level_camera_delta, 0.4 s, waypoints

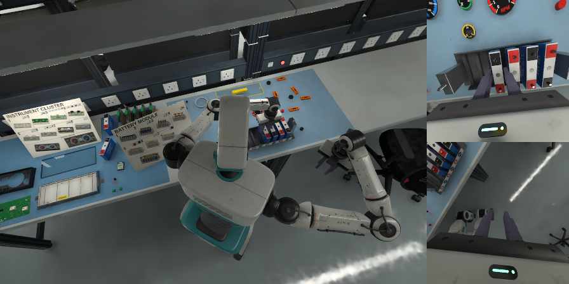R 458 941 378, 1 100 1, 73 0 -68, 33. L 280 1171 721, 1 100 0, 96 -1 27, 34. Base. Camera 2004, -3 87 48, 100 3 0

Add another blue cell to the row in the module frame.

R500500500500500500500 L500501500500500500507 B500500500
